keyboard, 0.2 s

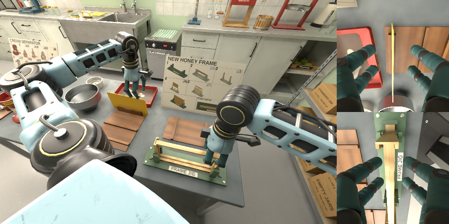R 143 404 188, 1 100 0, -25 1 -97, 30, tips 19 -23 131, 19 23 131, -19 23 131, -19 -23 131. L -153 395 504, -1 100 0, -30 -1 -95, 50, tips 19 33 131, 19 -33 131, -19 -33 131, -19 33 131. Base. Head 45 47. Camera 575, 0 73 68, 100 0 0

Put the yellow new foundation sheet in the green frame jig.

R> a10 r1 s12
